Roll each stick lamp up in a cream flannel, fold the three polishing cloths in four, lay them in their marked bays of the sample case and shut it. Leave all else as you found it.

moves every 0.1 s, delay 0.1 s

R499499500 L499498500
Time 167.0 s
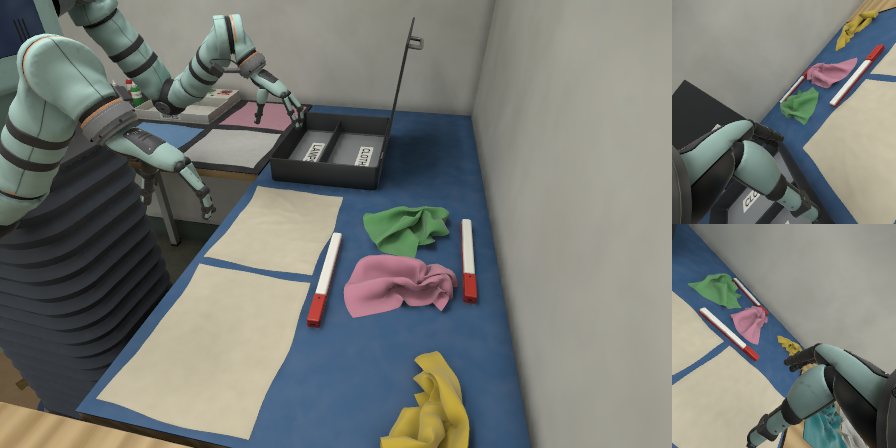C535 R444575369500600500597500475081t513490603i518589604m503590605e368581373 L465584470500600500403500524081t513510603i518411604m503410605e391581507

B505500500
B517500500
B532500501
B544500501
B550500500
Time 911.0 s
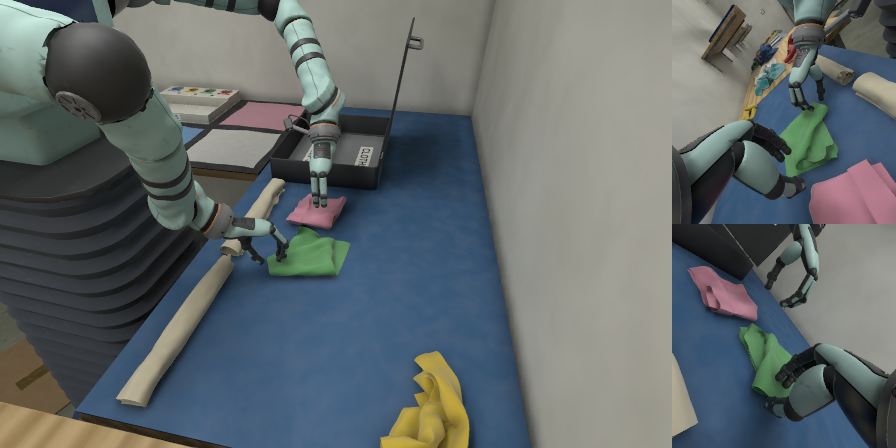C535 R467625399524597504595476518022t513522604i518557605m503557605e441526353 L491609430500600496496504600032t513483605i518439605m503439605e463526508

R499501499e499504498 L503497501500503500500
R499500499e499503498 L504496501500502500500t500499500
R499501500e498505497 L504496501500502500500
R499501500500500499500e498505497 L504496501500503499500
R499501499e498505497 L503497501500503499500
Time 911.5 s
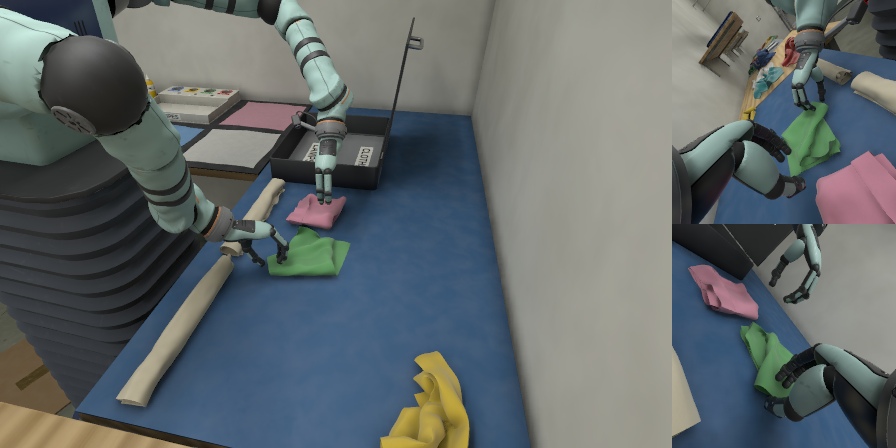C535 R467626399524597505595475518022t513522604i518557605m503557605e440529351 L494608431500600496502504600031t513483605i518439605m503439605e463527508

R500501499e498505497 L504497501500502500500i500501500
Re498505497 L504496501500502500500
R499501500500500499500 L503496501500502500500
R499501499e498506496 L503496501500502500500
R499500499e498504496 L502497501500502500500
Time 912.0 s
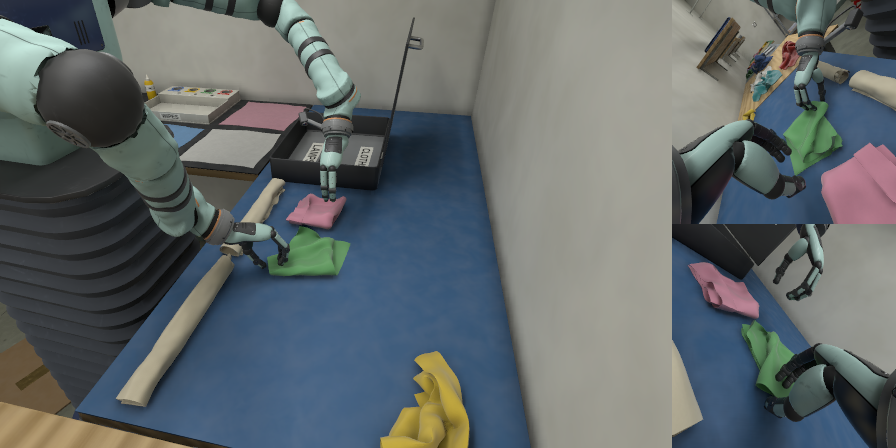C535 R468627399526597505595474518022t513522604i518557605m503557605e439532349 L496607432500600496506504600031t513482605i518440605m503439605e463528508

hold
L499498499
hold
Rt500501500i500499500m500499500
R499499500t500503500i500498500
R500499501t500501500i500499500e498504496
R500499501t500502500i500499500e497506493
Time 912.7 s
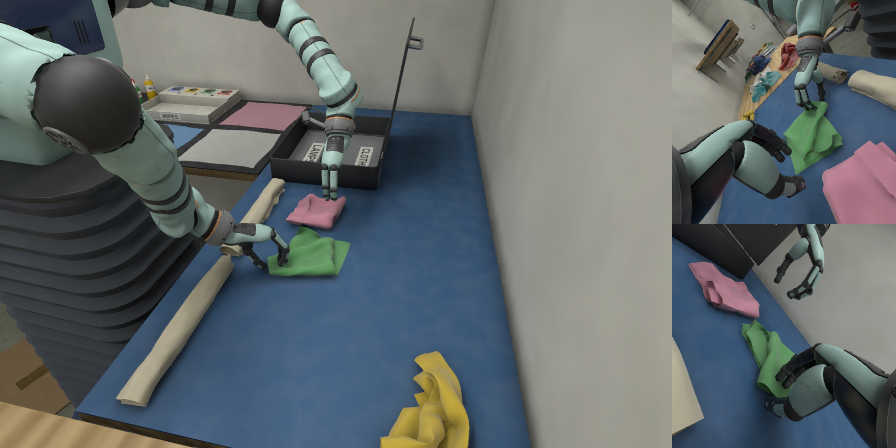C535 R468628399526597505595474518021t513523604i518556605m503556605e439533348 L497607432499600496507504600031t513482605i518440605m503439605e463529508

R500499501t500506498i500496499m500498499e497505494
R500499501501499500500t500499500i500500501m500500501e497504495
R500498501t500503500i500498500m500499500e497504495
R500498501t500507499i500496499m500498500e497505495
R500499500t501513496i499492497m500495498e497505495
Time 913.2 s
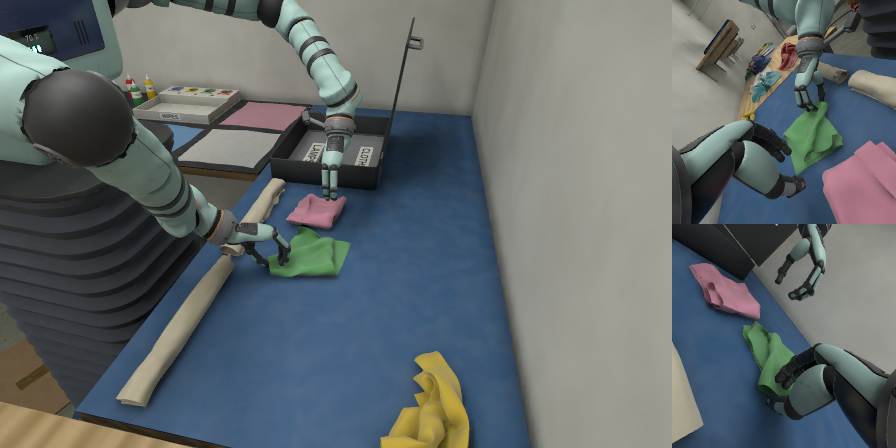C535 R469628400525597505595474518017t513525604i518554606m503556605e437535345 L497607432499600496507504600031t513482605i518440605m503439605e463529508

R500499500500500500500i499492498e497505495
Rm500496499e497505495
R500498499
Rt500503500
Ri500497499m500499500
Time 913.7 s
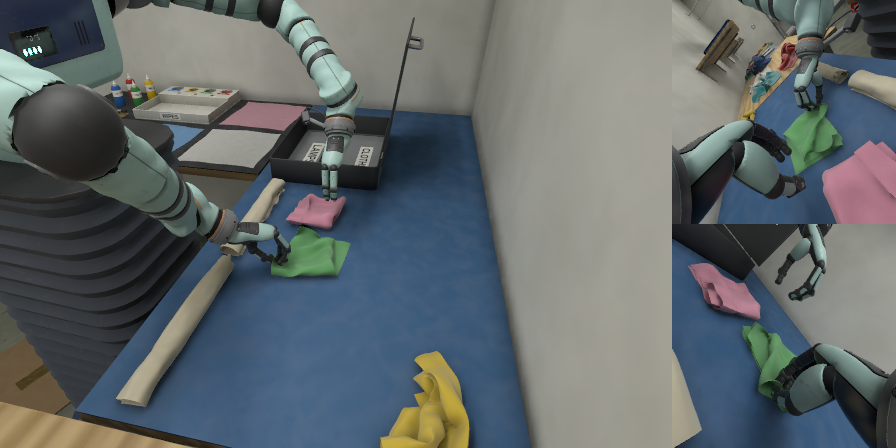C535 R469628400525597505595474518000t514536601i517547604m503550604e436538342 L497607432499600496507504600031t513482605i518440605m503439605e463529508

Rt500504499i500496499m500498500
Rt500504499
Rt501504499m500498500e497505496
Ri500495498
hold
Rt500503499i500496499
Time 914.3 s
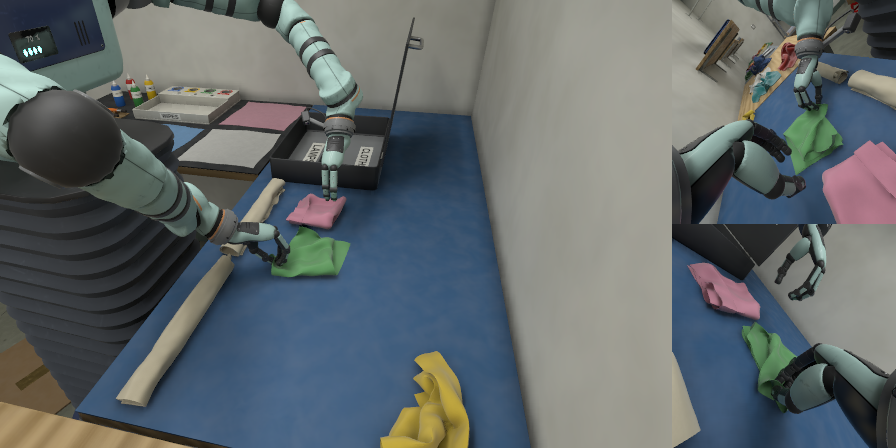C535 R469628400525597505595474518000t514537602i517547604m503548604e435539341 L497607432499600496507504600031t513482605i518440605m503439605e463529508

Rt500501500
Rt500502500
Rt500505498i500494498m500498500
Rt500507498i500494498
hold
Ri500493498
Rt501507497m500498499
Rm500497499
Rt501508497i499493497
hold
Ri499493497
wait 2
R499496500500501501500e499500498
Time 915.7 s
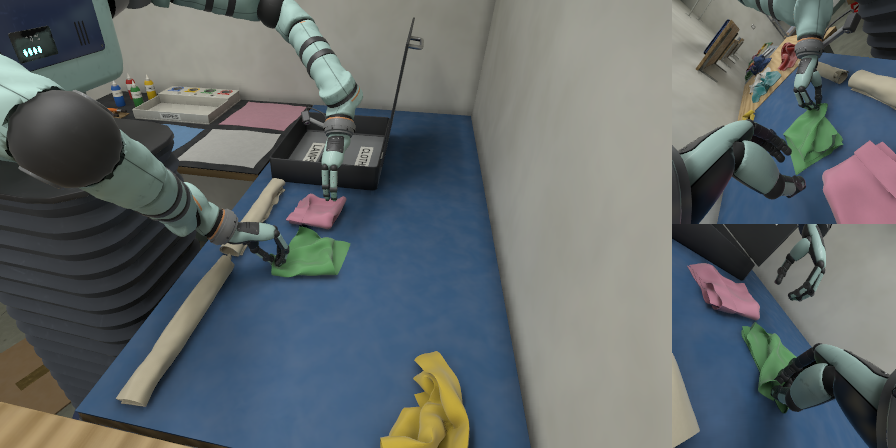C535 R469628400525597505595474518000t514537603i517546605m503546604e435539341 L497607432499600496507504600031t513482605i518440605m503439605e463529508

R499492500e498500495
R499490499499502502500e499499494
R499489500499503502500e500498495
R498488501500503502500
R499488500500503502500
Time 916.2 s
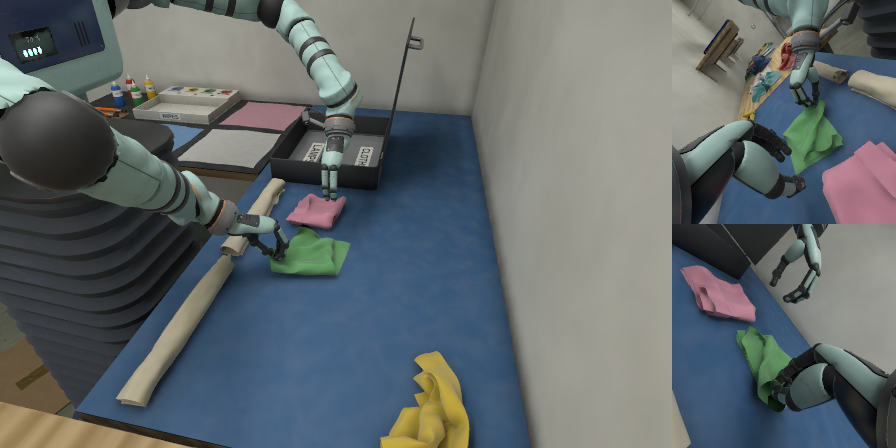C535 R469624401522597503596477515000t514537603i517546605m503546604e435538339 L497607432499600496507504600031t513482605i518440605m503439605e463529508

R500488500500504503500
R501488501499505503500
R501489503499505503500
R501489504500506503500
R501490503500506503500
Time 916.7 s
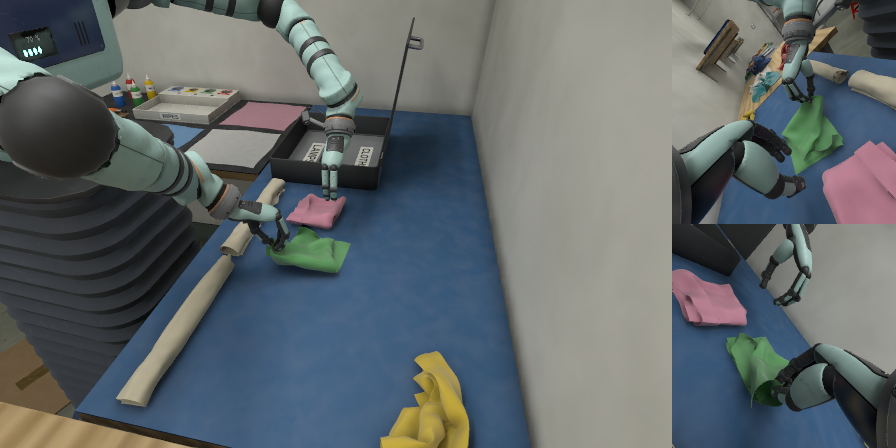C535 R470618402517599501598483507000t514537603i517546605m503546604e436535339 L497607432499600496507504600031t513482605i518440605m503439605e463529508

R500492502500504503500
R500494501
R499497500500501500500
hold
R499499499
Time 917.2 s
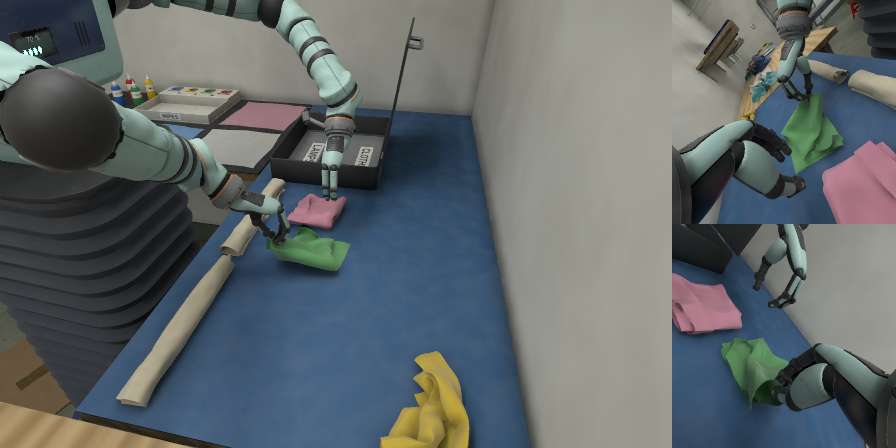C535 R470615403514599500599486501000t514537603i517546605m503546604e437534340 L497607432499600496507504600031t513482605i518440605m503439605e463529508

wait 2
R500499500503501500500e500498500
R501499501506502500500
R501499501508503499500
R501500501509504499500
R501500502511504499500
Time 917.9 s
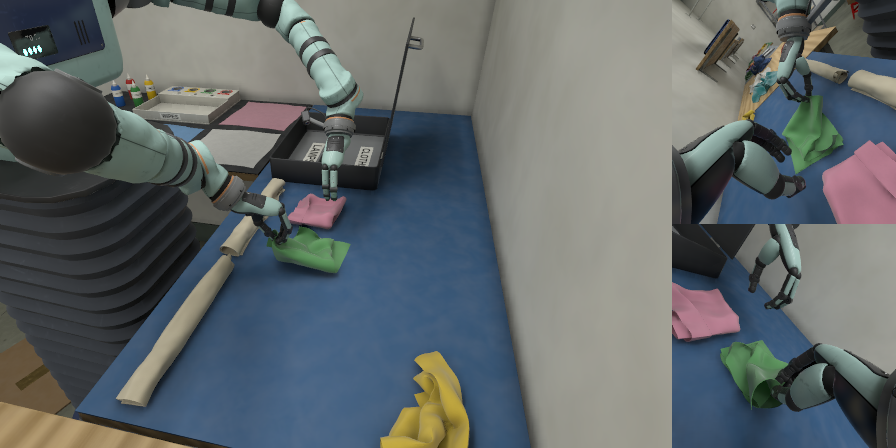C535 R471616403514599507599486497000t514537603i517546605m503546604e436534339 L497607432499600496507504600031t513482605i518440605m503439605e463529508

R502500502512504499500
R502501502512505500500
R502500503513505500500
R502500503513504499500e486519488
R502500502513504499500e482524487
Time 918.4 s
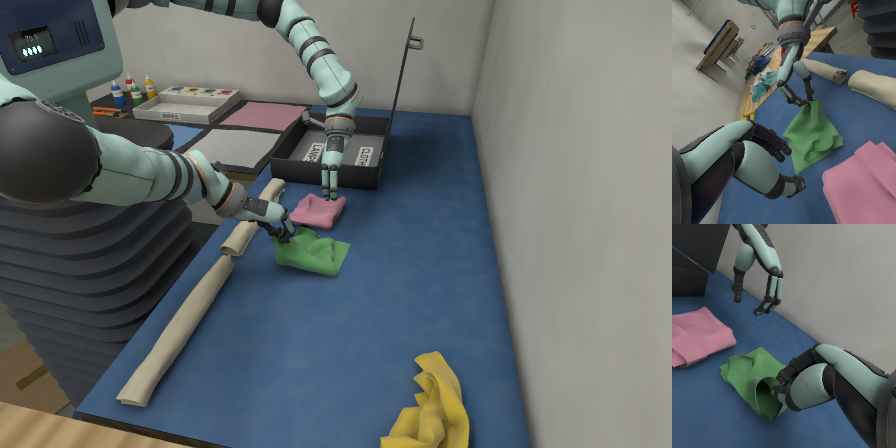C535 R472616406516595528598488486000t514537603i517546605m503546604e432540334 L497607432499600496507504600031t513482605i518440605m503439605e463529508

R501501502512505499500e481524489
R502501502511505499500e481523492
R502501502511504499500e482521494
R501500502510503499500
R500500501508503499500
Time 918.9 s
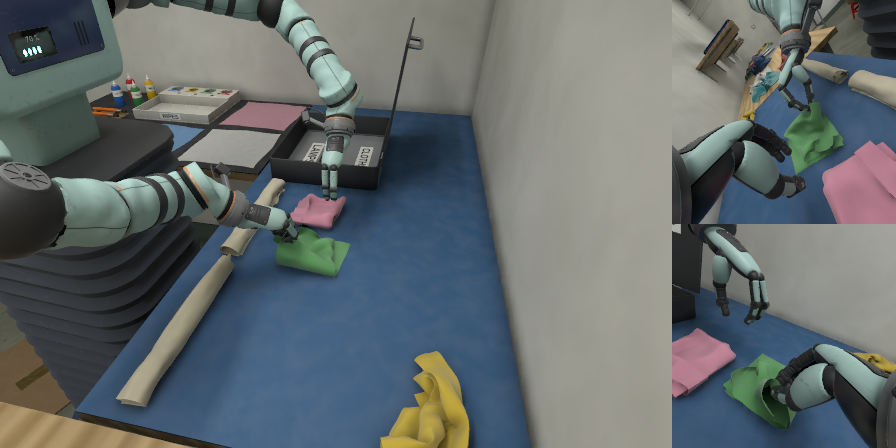C535 R474617408520586546596491475000t514537603i517546605m503546604e422552328 L497607432499600496507504600031t513482605i518440605m503439605e463529508

R500500501506503499500e490511499
hold
hold
hold
hold
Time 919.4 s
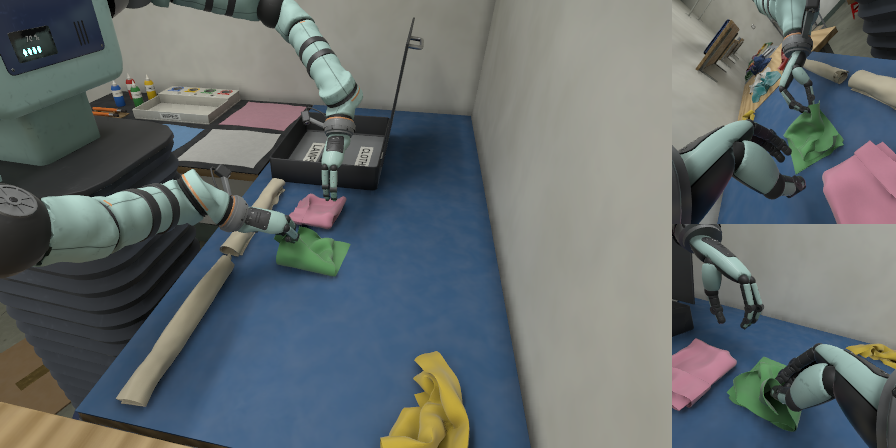C535 R475618408522582553595493471000t514537603i517546605m503546604e418556328 L497607432499600496507504600031t513482605i518440605m503439605e463529508

hold
R499498500501500500500
hold
R499498500
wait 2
R499499501496500499500
R498499502493499499500
